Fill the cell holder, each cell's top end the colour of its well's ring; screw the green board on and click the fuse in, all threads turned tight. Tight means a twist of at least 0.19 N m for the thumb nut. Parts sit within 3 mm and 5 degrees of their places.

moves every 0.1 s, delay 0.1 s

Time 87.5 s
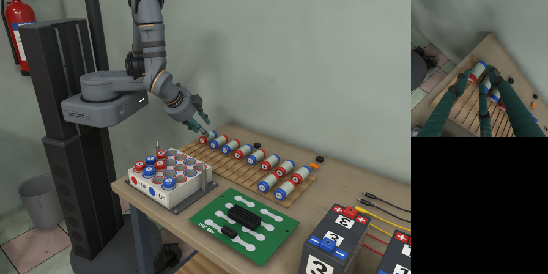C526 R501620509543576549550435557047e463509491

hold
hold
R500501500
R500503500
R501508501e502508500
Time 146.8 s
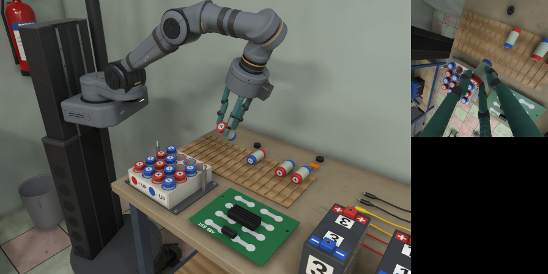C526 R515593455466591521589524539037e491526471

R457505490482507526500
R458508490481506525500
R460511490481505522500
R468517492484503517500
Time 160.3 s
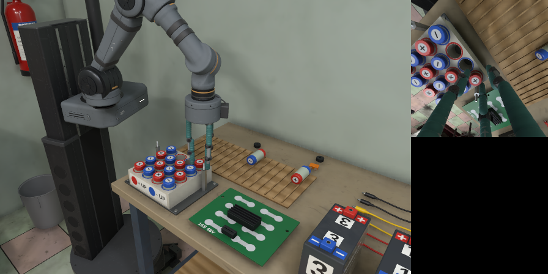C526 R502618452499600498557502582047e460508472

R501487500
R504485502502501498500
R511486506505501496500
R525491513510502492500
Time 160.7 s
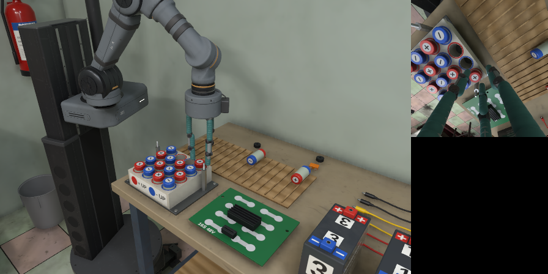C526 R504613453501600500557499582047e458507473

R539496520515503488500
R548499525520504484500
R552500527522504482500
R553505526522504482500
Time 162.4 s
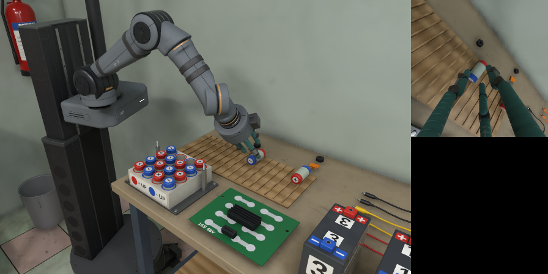C526 R543621473543576549550435557047e472527459

R502515503
R502514503
R501509502
R501505501
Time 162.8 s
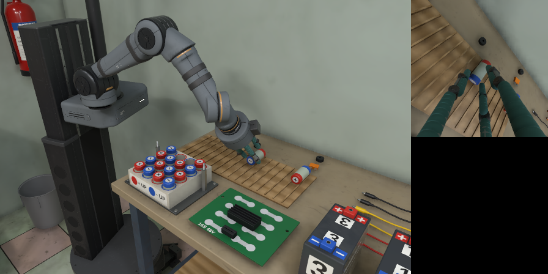C526 R543627474543576549550435557047e474530458

hold
hold
R500500500
hold
R500500500500500500481
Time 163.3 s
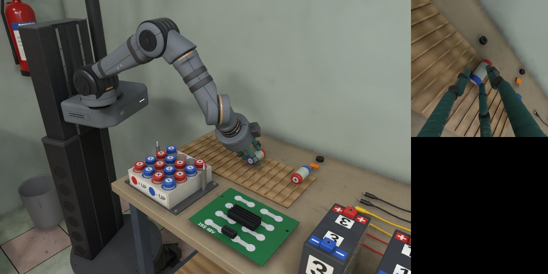C526 R544628474543576549550435557047e475531458

hold
R500501500
hold
hold
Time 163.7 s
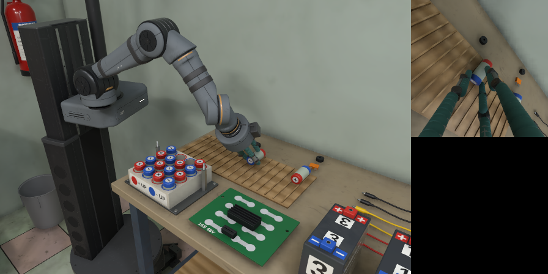C526 R544628474543576549550435557038e475531458

R501501500
hold
R501497500
R500491500500500501500
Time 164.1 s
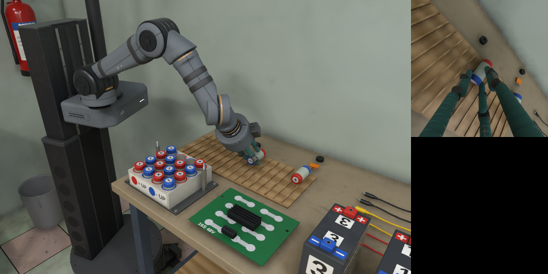C526 R544628474543576549550435557038e475531458

R497476499500500504500
R493460498499501508500
R486447495498503516500
R479443493497504524500
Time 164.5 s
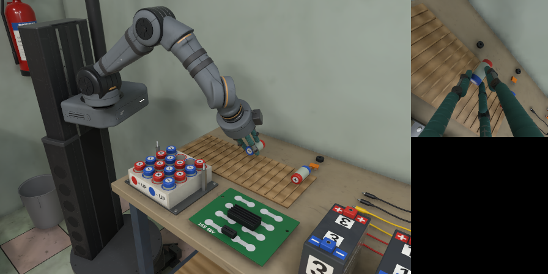C526 R540612473534582547559443557037e472520463

R473451490495506529500
R470463488492508531500
R469479487490509532500
R468493488488509532500
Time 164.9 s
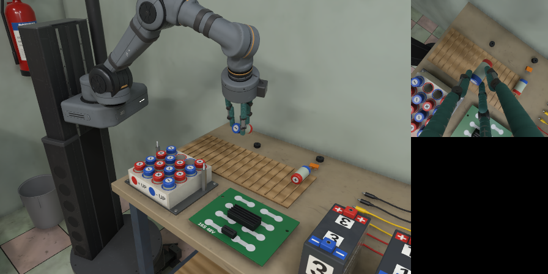C526 R528596469500594535583481553037e477517470

R468502489487509531500
R467504488485509530500
R466504488483508529500
R466504488481508528500
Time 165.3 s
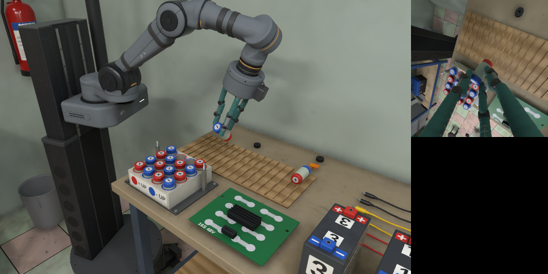C526 R514597463462591517587529540037e488523475

R466504488479507527500
R466505488479506525500
R470509489481505522500
R475513491483504517500
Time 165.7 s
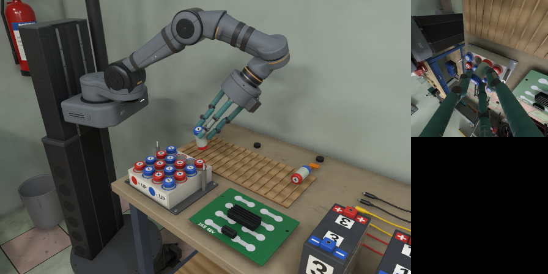C526 R500599458433574497573567517037e497529480

R484517494489502511500
R492518497495500505500
R496514499498500502500
R499508500
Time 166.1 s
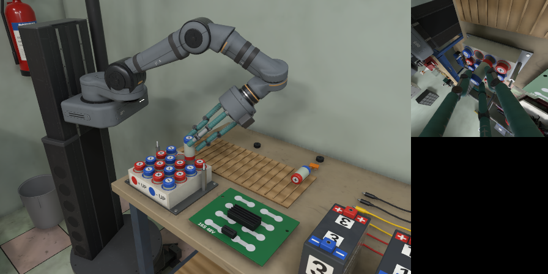C526 R495607457425565491565576508037e500534481

R500503500
hold
hold
hold
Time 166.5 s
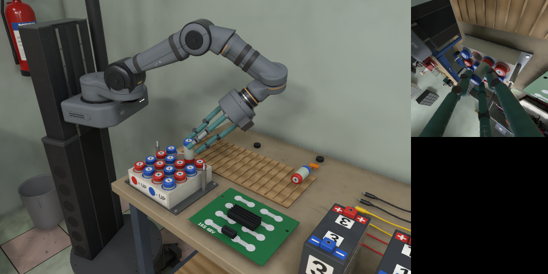C526 R495607457425566491565575508037e500534481

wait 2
R501502500
R501503500
R501504500
R500505500
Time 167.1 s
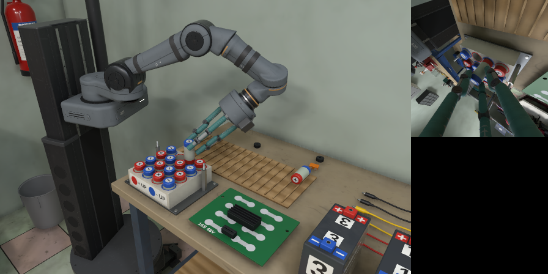C526 R496609457425566491565575508037e501535480

R500507500500500499500
R500509500500500498500e497502497
R500509500501500493500e487493494
R500508500502500486500e475480492
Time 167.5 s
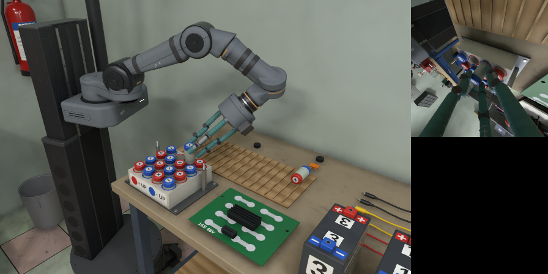C526 R496612457428569491568573508038e499535479

R500506500503500478500
R501506500503501473500
R501506500504501471500
R502506500504500470500
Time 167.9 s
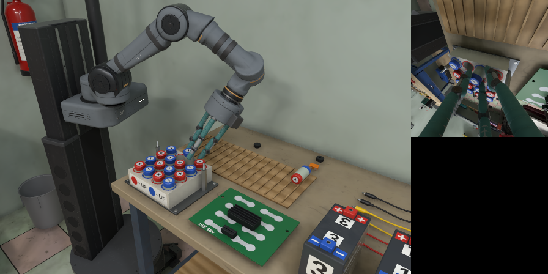C526 R496616457457590494589544511038e479520475

R501505500504500471500
R501505500504500475500
R501504500503500480500
R501503500502500487500
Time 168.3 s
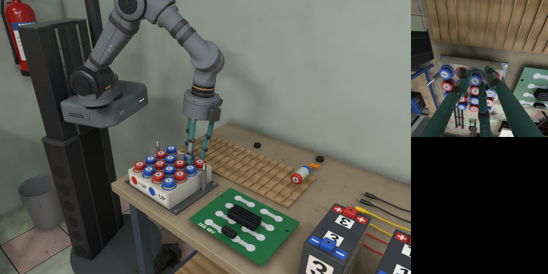C526 R495618457493600498599507512038e456509473

R502502500501500494500
R502502500501500498500
hold
hold
